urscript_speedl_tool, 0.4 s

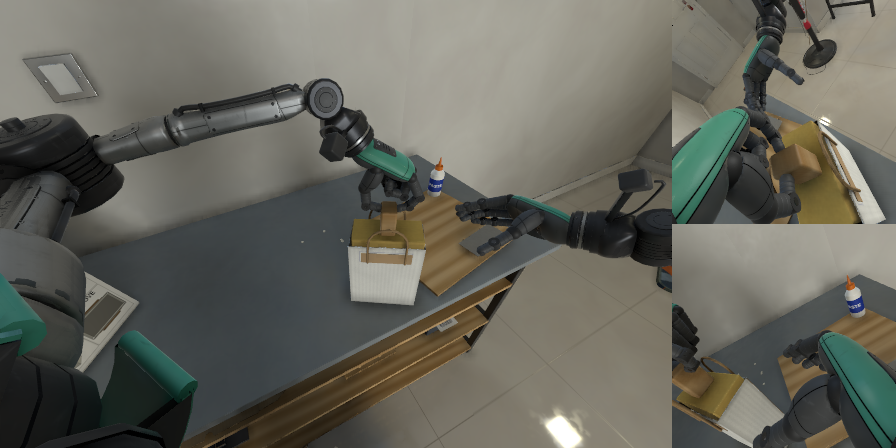R 231 338 352, -91 41 3, 3 0 100, 96, tips 15 -9 124, 21 102 125, 4 102 125, -12 103 122, -28 102 104. L 75 298 363, 0 100 0, -100 0 3, 13, tips 16 -26 107, 19 -64 108, 6 -45 63, -10 -43 56, -22 -42 51. Base. Head 30 34. Camera 529, -5 66 75, 100 8 0

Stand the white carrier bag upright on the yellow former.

speedl(in_tool([-0.018, -0.012, 0.108, -0.10, 0.00, 0.04]), a=5) # right
rq_move(13) # right
set_thumb([0.000, 0.008, 0.001]) # right
set_index([0.000, 0.001, 0.002]) # right
set_middle([0.000, -0.004, 0.001]) # right
set_ring([0.000, -0.005, -0.002]) # right
set_little([0.000, -0.004, 0.004]) # right
speedl(in_tool([0.000, 0.000, 0.000, 0.00, 0.00, 0.00]), a=5) # left
rq_move(255) # left
set_thumb([0.000, 0.000, 0.000]) # left
set_index([0.000, 0.000, 0.000]) # left
set_middle([0.000, 0.000, 0.000]) # left
set_ring([0.000, 0.000, 0.000]) # left
set_little([0.000, 0.000, 0.000]) # left
set_base([0.000, 0.000, 0.000])
set_head([0.00, 0.00])
